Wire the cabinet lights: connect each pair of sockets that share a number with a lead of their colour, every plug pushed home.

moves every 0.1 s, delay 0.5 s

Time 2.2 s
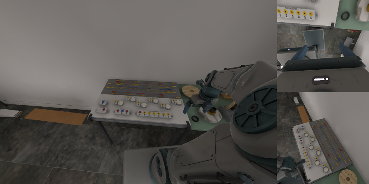C544 R582616328499600500600501508110e542521258

hold
R500497500
R500491500e500491500
R500482500e500482500
R500475500e500477499
R500474500e500478498
R500476500e500478499
R500479500e500478501
R500484500e500478503
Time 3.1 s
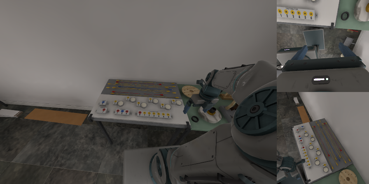C544 R582616328499600500600501508110e542521258

R500492500e500486503
hold
hold
hold
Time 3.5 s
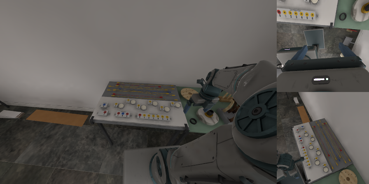C544 R582615328499600500600501508110e542521257

hold
B501500501
B506500509
B515500524
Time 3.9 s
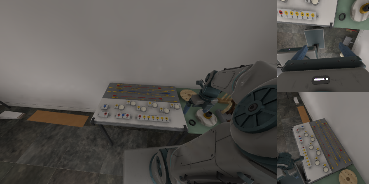C544 R582617328499600500600501508110e542521258

B527501543
R499501502 B536502558
B543503567
R499500501 B546503570
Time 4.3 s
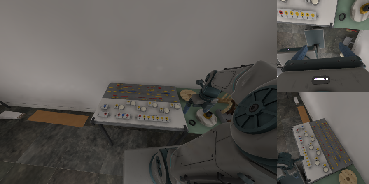C544 R582616328499600500600501508110e542521258

B546503570
B543503565
B537502556
B528501541
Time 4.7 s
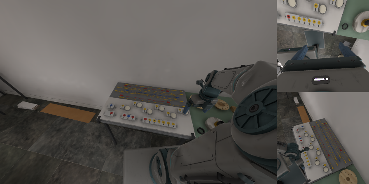C544 R582617328499600500600501508110e541521258

B517501525
B507501508
R501499498 B503500490
B507500473
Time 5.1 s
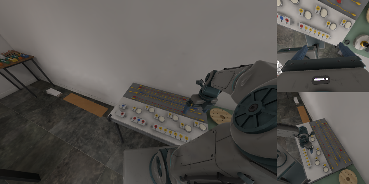C544 R582617328499600500600501508110e542521258

R501500500 B514500457
B519499444
B522499433
R501500499 B524499426
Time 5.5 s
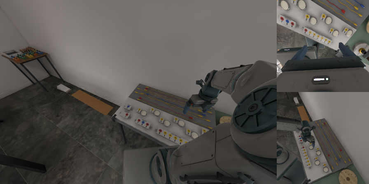C544 R582616328500600500600500508110e542521258

B525499424
B525498424
B523499428
B520499438
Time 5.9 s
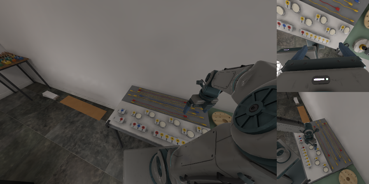C544 R582616328500600500600500508110e542521258

B516499452
B511500466
B506500484
R499500500
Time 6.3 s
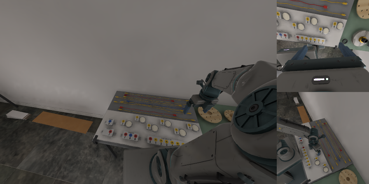C544 R582616328499600500600501508110e542521258

hold
hold
hold
hold
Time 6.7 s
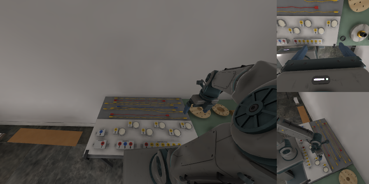C544 R582616328499600500600501508110e542521258

hold
R492501502499500500488
R483502505497501500474
R470504508494501500500
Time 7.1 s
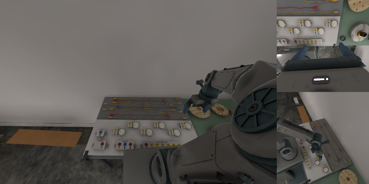C544 R582617328499600500600501508110e542521258

R460507509492501499487
R453511509490501499500
R451515508490502500488
R451520508490502500500
